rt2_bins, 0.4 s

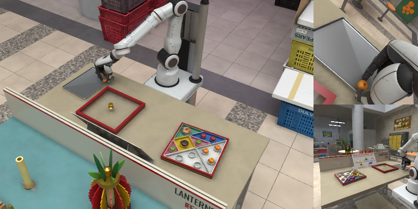R 384 -273 34, 0 0 -100, 13 -99 0, 12, tips 21 43 177, 22 90 179, 9 62 105, -14 58 94, -30 55 85. Base. Camera 1650 963 1348, -63 -41 -66, -56 83 2

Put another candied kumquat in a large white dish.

0 128 128 127 128 128 128 255 129 133 127 129 123 127 128 128 126 128 128 126 128 128 126 128 128 128
